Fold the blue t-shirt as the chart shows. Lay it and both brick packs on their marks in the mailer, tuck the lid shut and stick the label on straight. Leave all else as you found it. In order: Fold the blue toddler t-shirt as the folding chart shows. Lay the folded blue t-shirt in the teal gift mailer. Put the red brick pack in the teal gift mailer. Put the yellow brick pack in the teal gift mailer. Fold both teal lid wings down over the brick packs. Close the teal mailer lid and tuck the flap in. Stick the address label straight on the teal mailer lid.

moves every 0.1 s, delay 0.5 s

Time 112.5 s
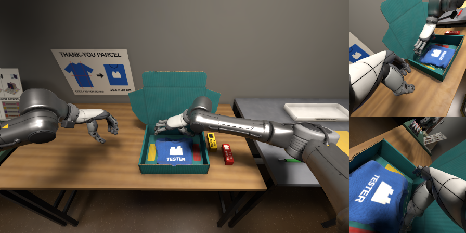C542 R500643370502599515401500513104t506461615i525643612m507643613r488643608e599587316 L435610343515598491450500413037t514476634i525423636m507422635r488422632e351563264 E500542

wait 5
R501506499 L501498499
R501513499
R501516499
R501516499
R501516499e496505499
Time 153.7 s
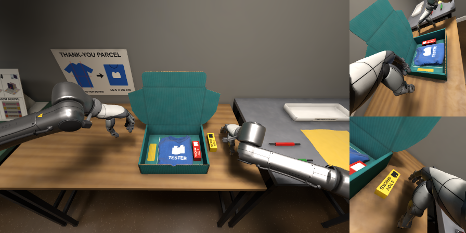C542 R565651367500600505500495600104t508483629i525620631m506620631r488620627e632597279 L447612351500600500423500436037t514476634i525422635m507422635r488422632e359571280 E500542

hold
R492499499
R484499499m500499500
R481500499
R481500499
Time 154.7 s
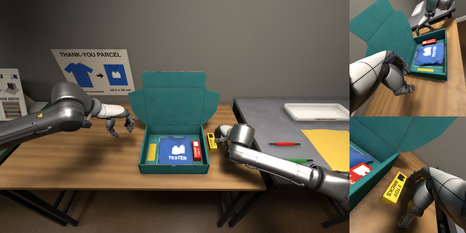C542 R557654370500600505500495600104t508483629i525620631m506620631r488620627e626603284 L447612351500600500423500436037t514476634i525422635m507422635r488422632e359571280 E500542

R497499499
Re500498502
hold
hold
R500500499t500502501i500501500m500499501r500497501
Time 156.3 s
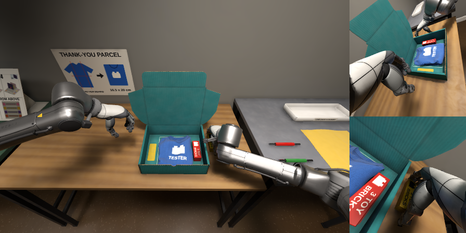C542 R548655370500600505500495600104t509488631i525617632m506617633r489616630e620606288 L447612351500600500423500436037t514476634i525422635m507422635r488422632e359571280 E500542

Rt499505501i500496501m500497501r499495502
Rt499500500
Rt499501501i500498501r500495501
Rt499503501m500499500
Rt500509502i500493503m500494501r500496500
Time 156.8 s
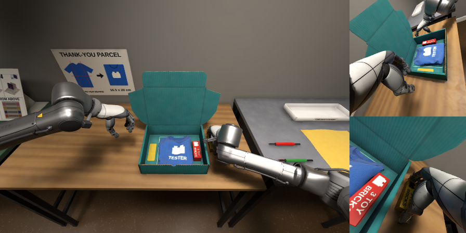C542 R548655370500600505500495600101t510495634i525613634m506613634r489616630e620606288 L447612351500600500423500436037t514476634i525422635m507422635r488422632e359571280 E500542

Rt500505501i500495502m500495500r500495500
Rt499504501i500494502r500496500
Rt499504501m500498500
Rt500506502
Rt500507502i500496502
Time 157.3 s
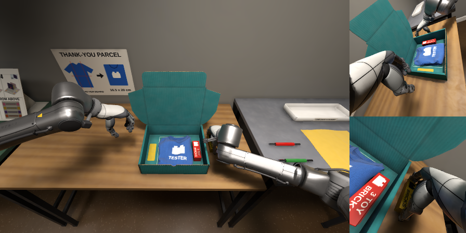C542 R548655370500600505500495600100t510496634i525613634m506611635r489609631e620606288 L447612351500600500423500436037t514476634i525422635m507422635r488422632e359571280 E500542

R501500499500500500500
hold
hold
R501500497
R501499494i499493502m500499500
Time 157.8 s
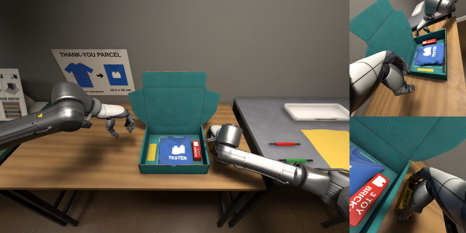C542 R548655370500600505500495600103t509492634i525613634m506610635r489605631e620606288 L447612351500600500423500436037t514476634i525422635m507422635r488422632e359571281 E500542

R501498492
R501496490
R501493489
R501491490i499496501m500498500
R501490490
R501489490
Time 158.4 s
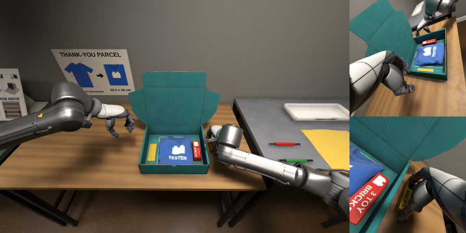C542 R549654369500600506500494600103t509493634i525613634m506609635r489605631e621606286 L447612351500600500423500436037t514476634i525422635m507422635r488422632e359571280 E500542

R500489491
R500488492
R500488493e504493503
R500489495
R500491496
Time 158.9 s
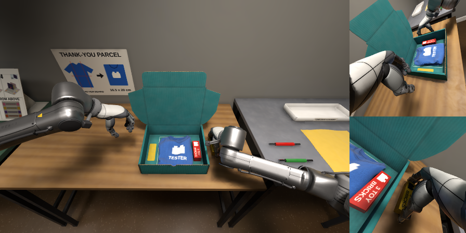C542 R549650363500600506500494600102t509492634i525612635m506608635r489605631e623605284 L447612351500600500423500436037t514476634i525422635m507422635r488422632e359571280 E500542

R500493497t502510503i499497501
R500496498
hold
Rt503510502
Rt502508502
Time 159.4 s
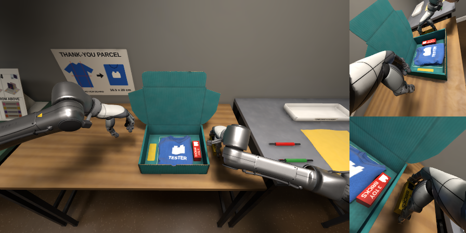C542 R549645360500600506500494600102t509492634i525612635m506608635r489605631e625602285 L447612351500600500423500436037t514476634i525422635m507422635r488422632e359571281 E500542

R500498499t502507502 L500499498
R500494498t502506502m500497501 L497498498
R499489497 L493497497
R496483496t503509502m500498500 L488496496
R494478496t503509502 L484496495
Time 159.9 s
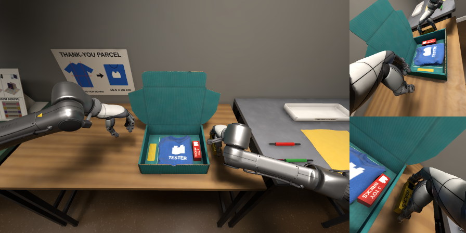C542 R549643360500600506500494600100t509495634i524613635m506609635r489605631e625602285 L447612351500600500423500436037t514476634i525422635m507422635r488422632e359571280 E500542

R492475495t503508502m500498500 L482495495
R490476495t502506501 L481495495
R488483497t502507502 L482496496
R486489498e490497514 L483498498
R484494499t502509502i500495501m500497500 L485499499
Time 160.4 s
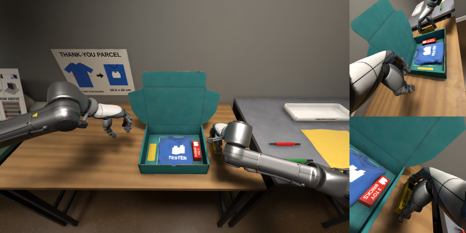C542 R547638358500600506500494600101t509494634i524613635m506609635r489605631e625600287 L443611350500600500423500436037t514476634i525422635m507422635r488422632e356567276 E500542

R482496499 L486499499
R478498499 L487499499
R476498499t502511502 L488498499
R474498499t503512502 L489499499
R472498499 L489499498
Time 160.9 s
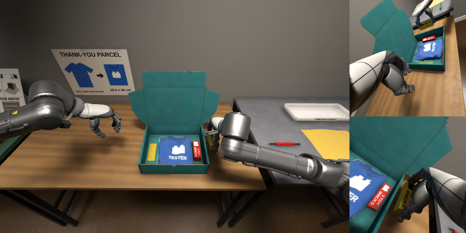C542 R541629357500600506500494600101t509493634i524613635m506609635r489605631e620598294 L433610348500600500423500436037t514476634i525422635m507422635r488422632e352561269 E500542

R471498499e474503516 L489499499
R471498499e474502515 L491499499
R472498499e474503514 L492499499
R472499499e473503513 L492499499
R473499499e474503511 L492499499
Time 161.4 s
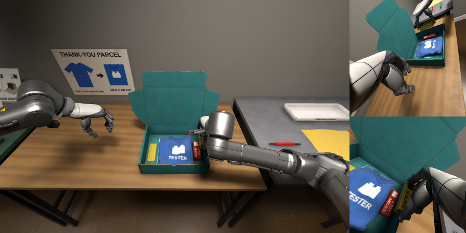C542 R528628357500600506500494600099t509494634i525611635m506607635r489605631e608602302 L426610348500600500423500436037t514476634i525422635m507422635r488422632e350557265 E500542

R474499499e474502510 L493499499
R474500499t503512503e475501509 L494499498
R475499499 L494498498
R475499499 L494498499
R475501499 L495499499
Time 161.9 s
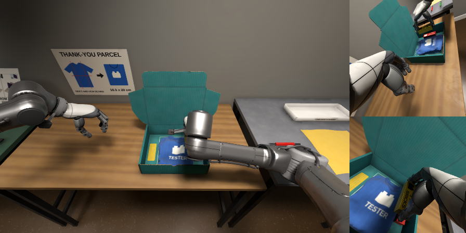C542 R512628357501600505500495600099t509494634i525611635m506607635r489605631e593604309 L421610348500600500423500436037t514476634i525422635m507422635r488422632e349555262 E500542

R475501499 L495499499
R475501499 L495499499
R475501499t503512503i499497501m500498501e477498506 L496499499
R476501499t503512503e477497506 L496499499
R476502499t503513502e477498504 L496499499
